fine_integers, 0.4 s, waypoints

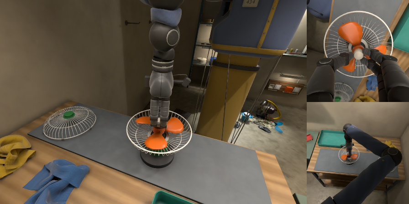R 773 -274 186, -1 0 -100, 94 34 -1, 19, tips 0 -22 176, 15 21 179, -15 18 177. Base. Camera 1147 -139 490, -79 -34 -51, -41 91 4
77309,-27351,18628,-17973,-25652,32,1931,0,-2208,17578,1517,2146,17854,-1517,1800,17703,0,0,0

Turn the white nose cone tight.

77204,-27159,18563,-25289,-18496,72,438,0,-1561,17328,1517,1440,17602,-1517,1401,17554,1,1,1
